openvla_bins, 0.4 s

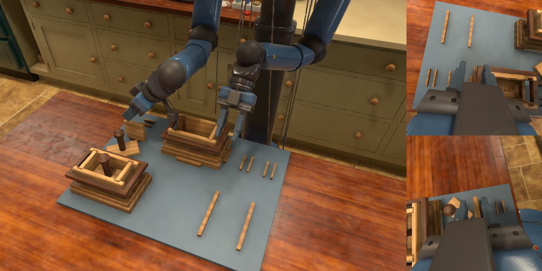R -219 -71 944, -62 37 69, 37 -64 67, 32. L 65 -3 851, -27 96 6, -91 -28 30, 37. Base. Camera 719, 0 -73 -69

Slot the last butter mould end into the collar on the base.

128 128 128 128 128 128 86 170 161 77 127 137 136 255 128 128 128
